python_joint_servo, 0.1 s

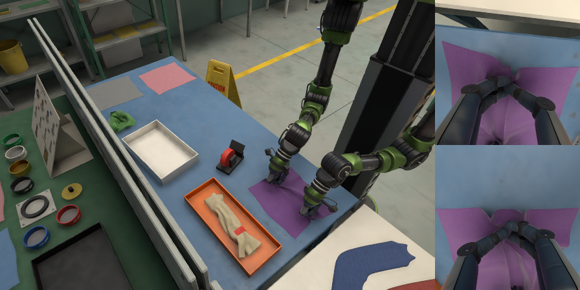R joints -24 0 108 -18 -73 -153, 495 -69 15, 0 0 -100, -100 5 0, 0, tips 0 -6 142, 12 6 144, -12 7 144. L joints -18 -1 109 -11 -70 -163, 505 107 15, 0 0 -100, 100 -2 0, 0, tips 0 3 142, 12 -4 144, -12 -4 144. Torso joints 598. Base. Camera 1076 342 944, -40 -57 -72, -79 61 -3
right.servo_j([-0.425, 0.009, 1.886, -0.313, -1.269, -2.671])
right.gripper.move(0.000)
right.move_thumb(0.000, -0.006, 0.142)
right.move_index(0.012, 0.006, 0.144)
right.move_middle(-0.012, 0.007, 0.144)
left.servo_j([-0.307, -0.009, 1.906, -0.195, -1.224, -2.851])
left.gripper.move(0.000)
left.move_thumb(0.000, 0.003, 0.142)
left.move_index(0.012, -0.004, 0.144)
left.move_middle(-0.012, -0.004, 0.144)
torso.move(0.598)
base.move(0.000, 0.000, 0.000)

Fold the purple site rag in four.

right.servo_j([-0.424, 0.009, 1.880, -0.314, -1.264, -2.670])
right.move_thumb(0.000, 0.008, 0.135)
right.move_index(0.012, -0.005, 0.140)
right.move_middle(-0.012, -0.005, 0.139)
left.servo_j([-0.305, -0.010, 1.900, -0.194, -1.220, -2.852])
left.move_thumb(0.000, -0.009, 0.135)
left.move_index(0.012, 0.006, 0.140)
left.move_middle(-0.012, 0.006, 0.139)
